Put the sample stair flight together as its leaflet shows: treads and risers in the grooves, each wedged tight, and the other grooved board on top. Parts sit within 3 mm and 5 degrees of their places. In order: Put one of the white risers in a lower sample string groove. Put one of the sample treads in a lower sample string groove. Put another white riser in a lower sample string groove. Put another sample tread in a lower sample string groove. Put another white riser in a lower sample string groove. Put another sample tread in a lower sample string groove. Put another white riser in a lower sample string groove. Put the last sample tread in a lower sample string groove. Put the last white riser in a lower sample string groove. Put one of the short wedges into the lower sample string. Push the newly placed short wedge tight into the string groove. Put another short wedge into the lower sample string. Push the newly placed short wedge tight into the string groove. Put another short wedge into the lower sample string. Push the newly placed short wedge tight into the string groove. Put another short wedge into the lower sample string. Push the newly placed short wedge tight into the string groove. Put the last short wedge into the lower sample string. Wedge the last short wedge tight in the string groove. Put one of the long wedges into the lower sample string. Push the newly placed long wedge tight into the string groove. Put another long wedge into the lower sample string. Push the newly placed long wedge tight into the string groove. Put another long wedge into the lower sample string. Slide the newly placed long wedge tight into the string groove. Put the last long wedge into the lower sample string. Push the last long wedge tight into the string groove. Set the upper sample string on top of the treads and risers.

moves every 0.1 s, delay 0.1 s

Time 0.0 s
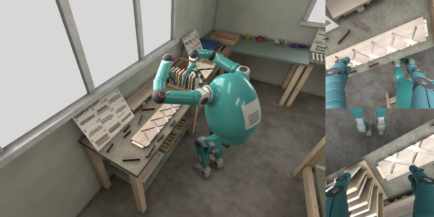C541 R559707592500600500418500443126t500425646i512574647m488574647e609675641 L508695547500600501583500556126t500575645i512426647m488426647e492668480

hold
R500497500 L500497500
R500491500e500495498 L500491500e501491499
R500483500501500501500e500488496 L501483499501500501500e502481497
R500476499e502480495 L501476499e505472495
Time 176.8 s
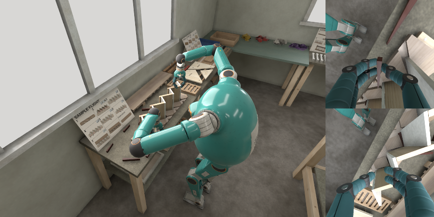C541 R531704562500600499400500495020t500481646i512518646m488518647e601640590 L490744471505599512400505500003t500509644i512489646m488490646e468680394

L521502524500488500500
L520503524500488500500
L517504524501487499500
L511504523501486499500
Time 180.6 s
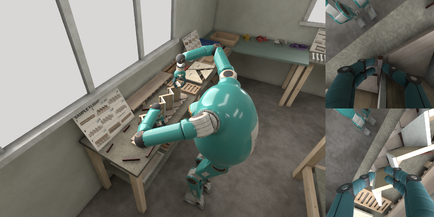C541 R531704562500600499400500495020t500481646i512518646m488518647e601640590 L490753494504599513408509461016t500514643i512480647m488482646e470691413

Lt500512503
Lt500512504
L497502498t500513504i500501500
L497501497500500501500t500513504
L499495493500500504500t500514504
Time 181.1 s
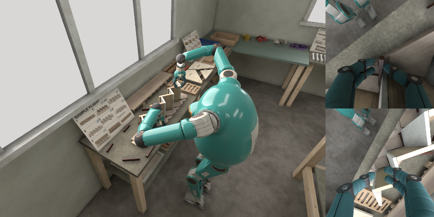C541 R531704562500600499400500495020t500481646i512518646m488518647e601640590 L490753494504599513408509462018t500516644i512482647m488482647e470691414

L501489487499500507500
L502491482499501511500t500508503
L502495478500501515500t500495499
L502499476500501517500t500491498
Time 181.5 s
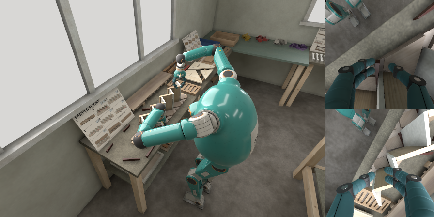C541 R531704562500600499400500495020t500481646i512518646m488518647e601640590 L490750486488598513407494463029t500528648i512482647m488482647e469689410

L502501478500501517500t500492498
L502506487501500513500
L500511497501500509500
L498509504500500505500
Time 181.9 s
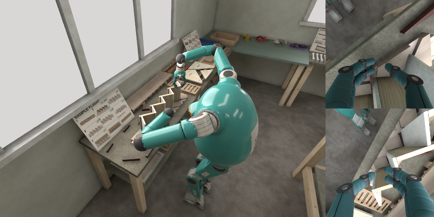C541 R531704562500600499400500495020t500481646i512518646m488518647e601640590 L490752480468594514410476463021t500520646i512482647m488482647e470691408

L497504509
L495501514
L494500517500500500500
L494500519e500497517
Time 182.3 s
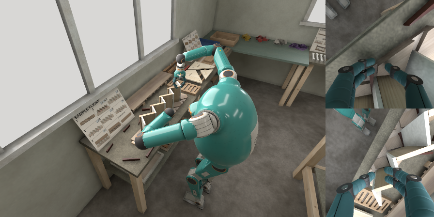C541 R531704562500600499400500495020t500481646i512518646m488518647e601640590 L488753486467593514411474463021t500520646i512482647m488482647e471692413

L494500520
L495501517
L497501513
L497501512
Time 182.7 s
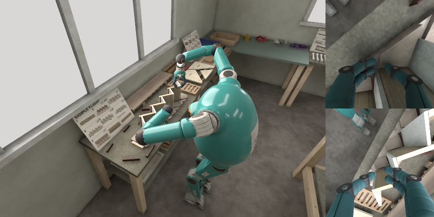C541 R531704562500600499400500495020t500481646i512518646m488518647e601640590 L486753492467593513411474463019t500520646i512486645m488482647e471691419

L497502510i500495502
L499502505i500493502
Li500491503
L499502503i500490503m500499500
Li500489503
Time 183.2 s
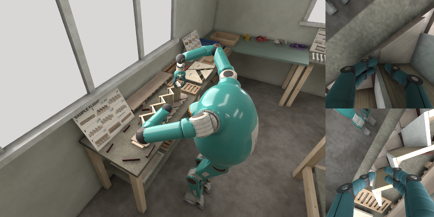C541 R531704562500600499400500495020t500481646i512518646m488518647e601640590 L486753494467594513411474463018t500520646i512488645m488483647e471691421

L499502502i500488504
L502500495i500487504
L505498487i500486504
L507493480500500500500i500487503
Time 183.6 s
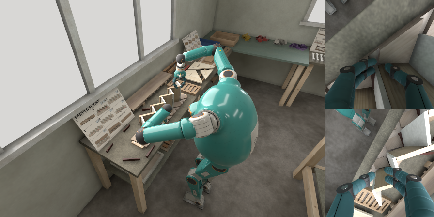C541 R531704562500600499400500495020t500481646i512518646m488518647e601640590 L486752492467593514411474463020t500520646i512483647m488482646e471691418

L507485478500502500500
L502477479499504500500i500501499
L497474482499507499500i500507498e491477481
L494472485499508498500i500508498
